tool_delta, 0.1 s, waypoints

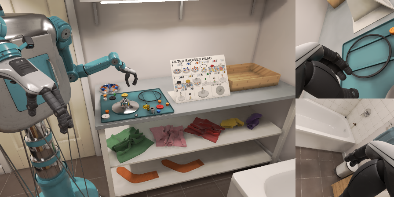R -228 236 363, 0 100 0, 88 0 -48, 96, tips 15 -12 123, 21 106 124, 4 106 125. L -128 538 1231, 0 100 0, -77 0 -63, 28, tips 15 -26 125, 24 -68 126, 7 -68 125. Base. Camera 1465, -1 47 88, 100 3 0

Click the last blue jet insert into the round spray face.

R500499501 L618490506500500480501t501499499i500500500m500500500 B500500499
